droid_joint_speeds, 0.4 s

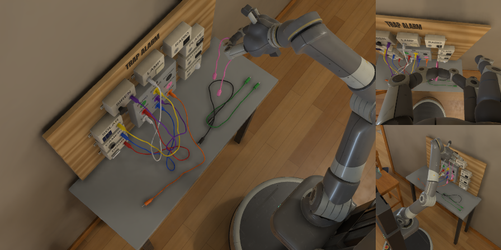R joints 63 41 128 69 151 -115 -27, 606 -11 524, 67 5 -74, 12 -99 3, 0, tips 0 -12 158, 30 94 176, 0 7 161, -30 95 176. Torso joints 497. Base. Camera 234 574 1490, 26 -28 -92, -70 -71 3

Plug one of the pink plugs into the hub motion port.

[0.00, 0.00, 0.00, 0.00, 0.00, 0.00, 0.00, 1.00, 0.000, 0.000, 0.000, 0.000, 0.000, 0.000, 0.000, 0.000, 0.000, 0.000, 0.000, 0.000, 0.000, 0.000, 0.000, 0.000]
